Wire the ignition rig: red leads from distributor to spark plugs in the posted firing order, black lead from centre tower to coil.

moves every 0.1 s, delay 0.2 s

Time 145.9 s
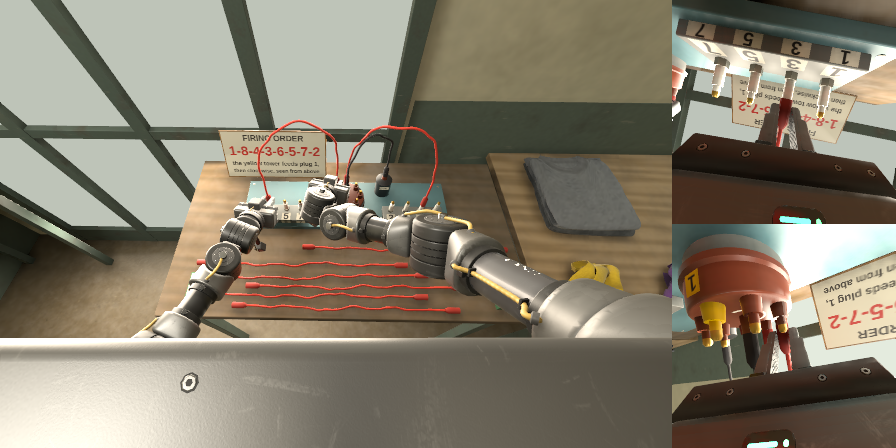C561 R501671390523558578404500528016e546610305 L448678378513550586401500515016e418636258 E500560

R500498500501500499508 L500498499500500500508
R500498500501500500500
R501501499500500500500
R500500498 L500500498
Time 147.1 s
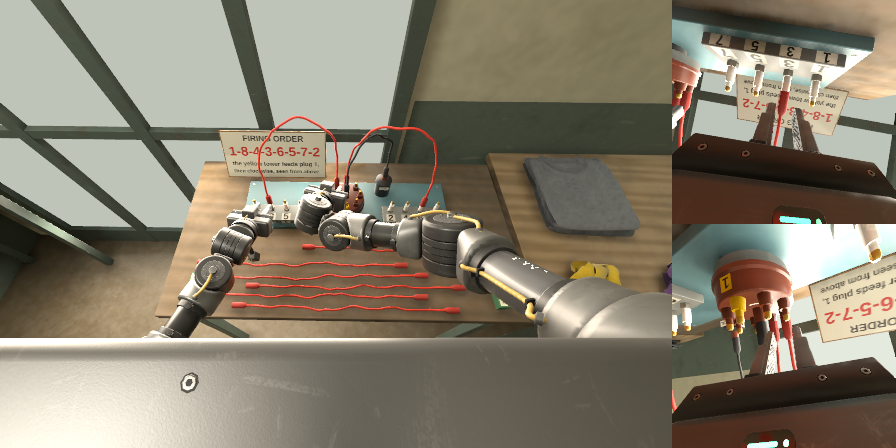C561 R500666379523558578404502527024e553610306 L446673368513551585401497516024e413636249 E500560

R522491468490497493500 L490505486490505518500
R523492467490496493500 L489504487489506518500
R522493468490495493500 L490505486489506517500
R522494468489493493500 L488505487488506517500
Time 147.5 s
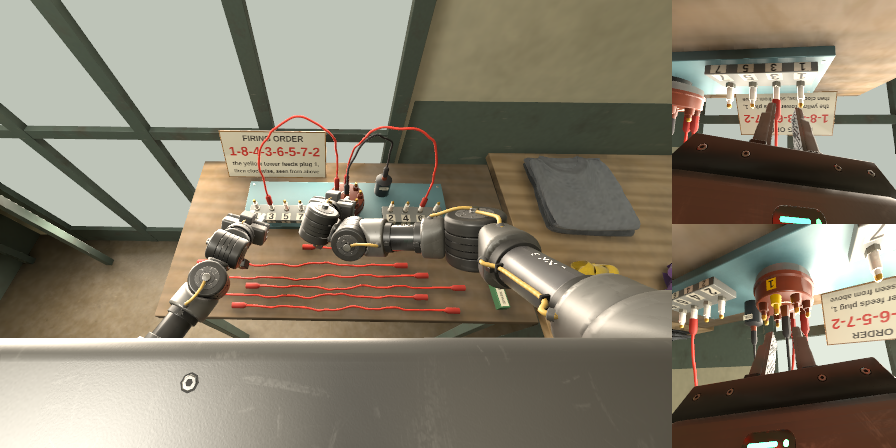C561 R505662367525563573403511523024e564609308 L443674361507561579404482522024e407635247 E500560

R522497470489492493500 L488506487488506517500
R522500471489490493503 L487505487488506517503
R522503473488488493500 L487506487488507516500
R521505474488486494500 L486505487488507515500
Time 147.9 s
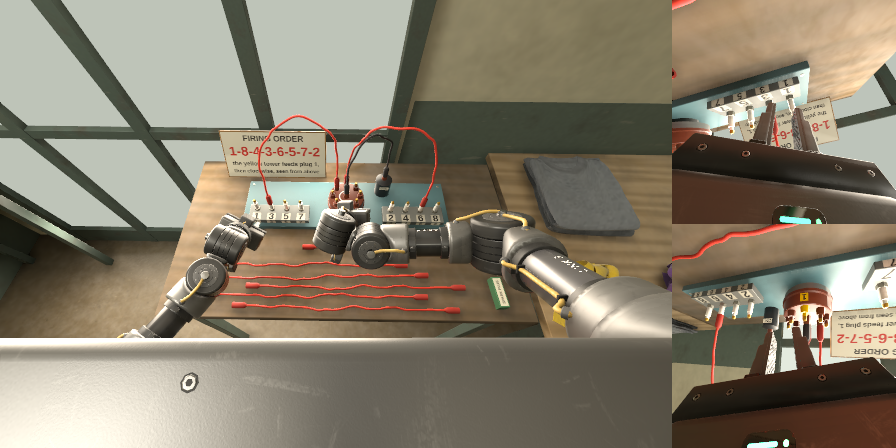C561 R514659353525572565403524511024e575610306 L438676355495574567414463535024e403633251 E500560

R520508476489485494500 L486505488488507514500
R519510479489484494500 L485505488488507513500
R517512482489483494500 L486506489488508512500
R517514484489483494500 L485505490488508511500
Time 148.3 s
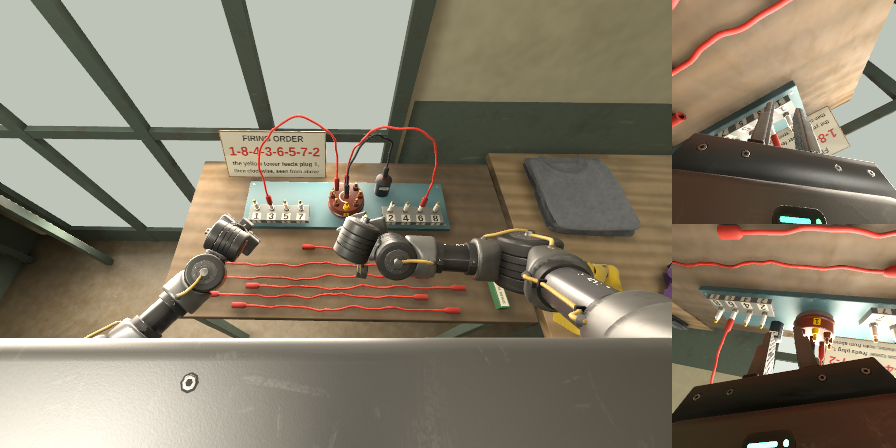C561 R522661342520580557406532489027e587615298 L432678350485582556428452550027e398630256 E500560

R515514486490482494500 L486505491489508510500
R514515488490482494500 L486505491489508509500
R514515490491482494500 L486505491489508508500
R514516491490483493500 L486505492489508508500
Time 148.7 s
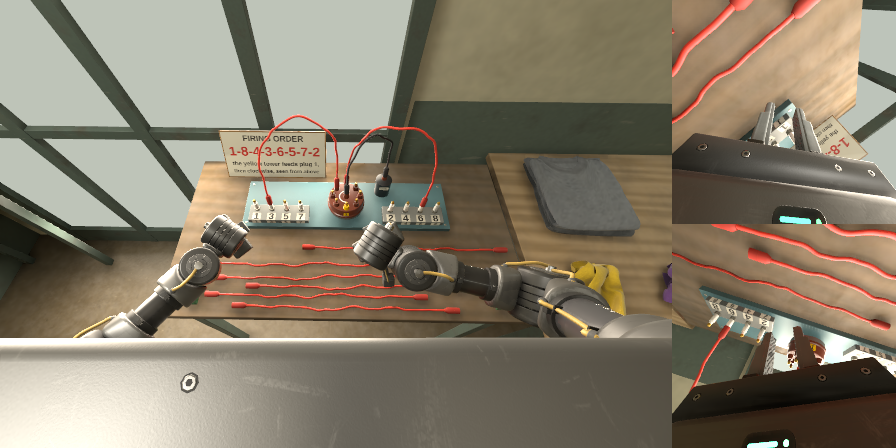C561 R529666335514586548415535462027e594623283 L427680346477587544442451565027e397630257 E500560

R512515493490483492500 L486505492489508508500
R512516494490483492500 L485505493489508508500
R512516496490483492500 L485506493489508507500
R512515497490484491500 L484505493490508507500
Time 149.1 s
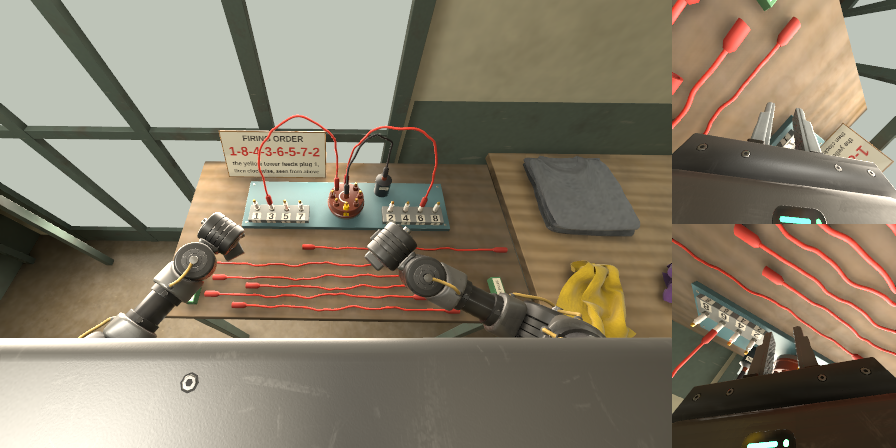C561 R534671332511591540427535441027e592630268 L422682343472589535453455576027e398630257 E500560

R511515497489484490500 L484505493489508507500
R511514498489485490500 L484505494489509507500
R511514499489485490500 L485506494489509506500
R511513500488486490500 L484506493488508506500
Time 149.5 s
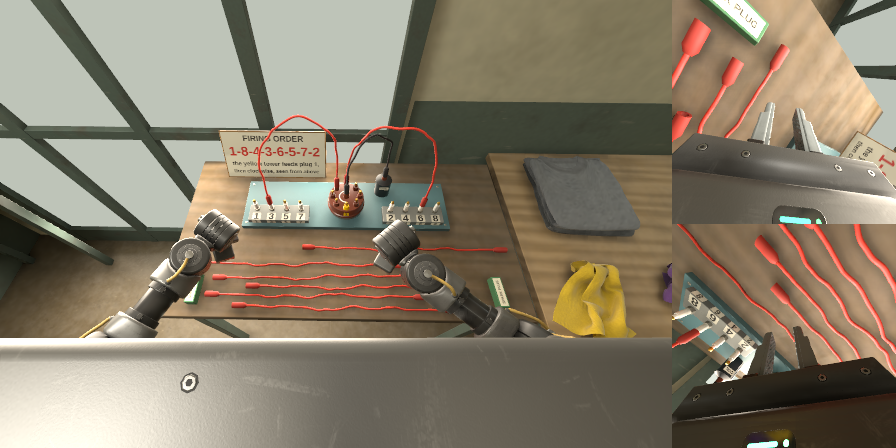C561 R539678330515595528450532419027e586634261 L415685340466591524469465588027e399631257 E500560

R511512500488486490500 L484506493488508507500
R511512500487487489500 L483506494488508507500
R512512500487488489500 L483506494488509506500
R511511501487488489500 L484505494488509506500
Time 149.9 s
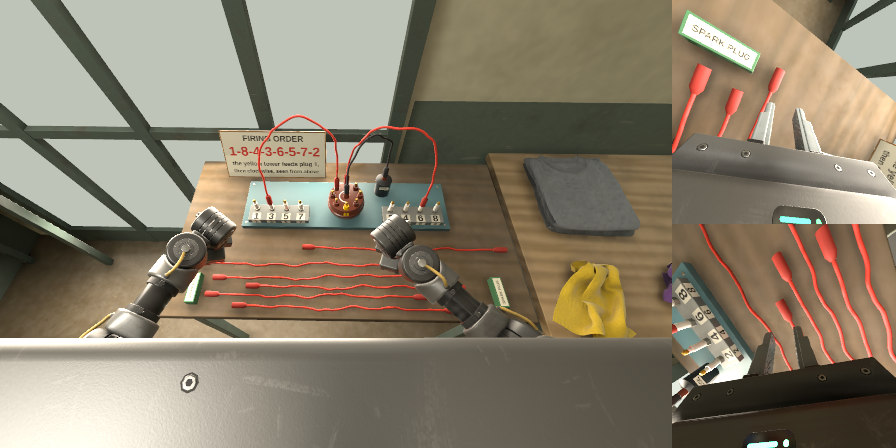C561 R543683330522596518469524408027e581635262 L409687338461591515480476595027e400631259 E500560

R510510501488489489500 L484505494489509506500
R509508502489490491500 L485505494490507505500
R507506501492493493500 L489504496493505503500
R504504500495495496500 L494502498495503502500
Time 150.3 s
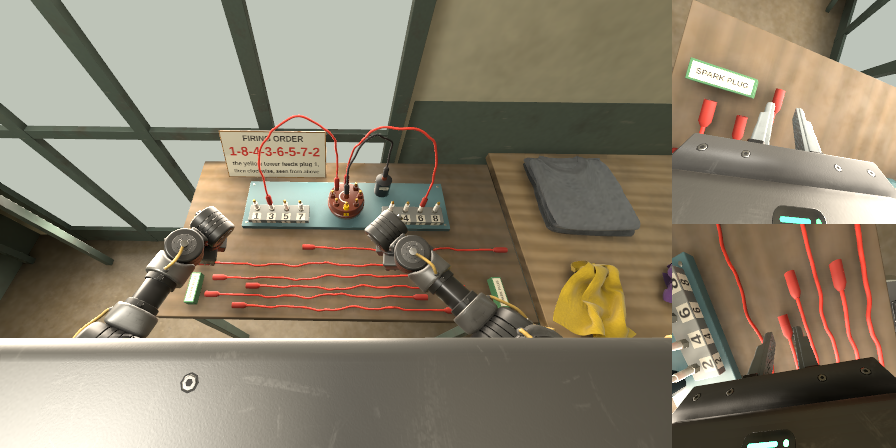C561 R548689330536593504490509401027e578634268 L402689335453588505496492600027e399630261 E500560

R502502500497498498500 L497500499
R501500500
R501500500500500500500
hold
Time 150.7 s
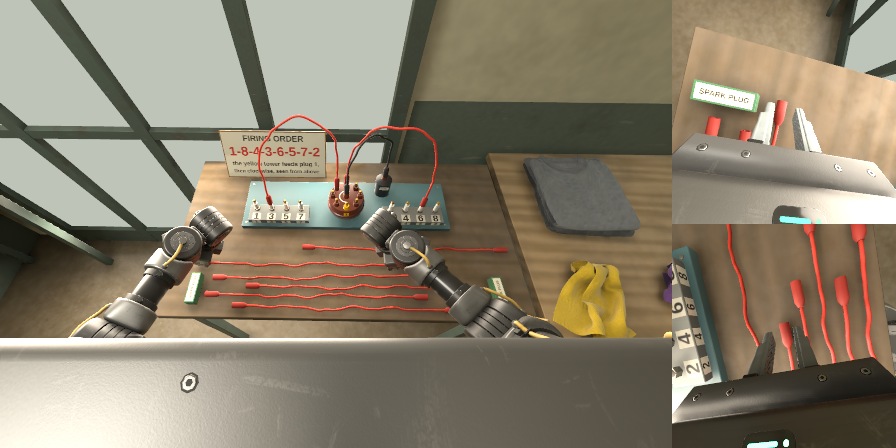C561 R550690330542591499498500400027e576633271 L399690334450587501501500600027e399629263 E500560

R500500500500500500494 L500500500500500500494
R500504500 L500504499
R500509500 L500509499
R500515499500501500500 L500514499
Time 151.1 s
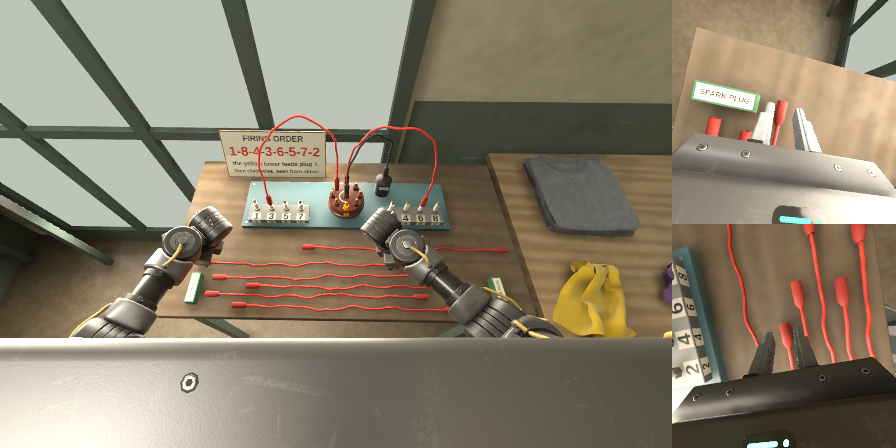C561 R550690331542591499498500400027e576633271 L398690334450587501501500600027e399629263 E500560

R499518500 L500517500500501501500
R499517500 L500517499
R500513500501500500500 L500513500
R500507500 L500507500
